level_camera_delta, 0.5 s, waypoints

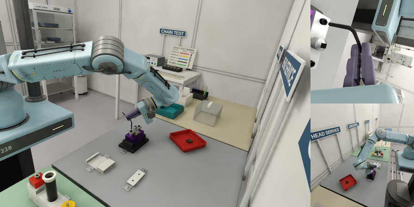R -76 371 702, -83 48 -28, -42 -87 -25, 3. Camera 498, 4 39 92, 99 -10 0

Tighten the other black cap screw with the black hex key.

R497500498500488500497
